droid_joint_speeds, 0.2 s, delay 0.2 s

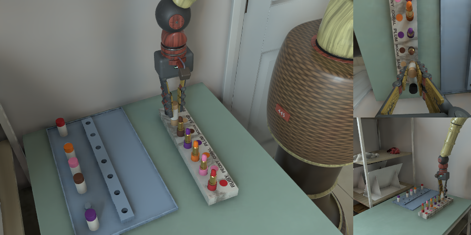R joints 13 19 36 102 0 24 80, 505 -113 873, 0 0 -100, 100 -5 0, 21. Torso joints 274. Base. Camera 799 549 1480, -31 -68 -67, -91 42 0

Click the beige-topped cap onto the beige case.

[0.00, 0.07, 0.03, -0.04, 0.00, -0.05, 0.00, 1.00, -0.001, 0.000, 0.000, 0.00]
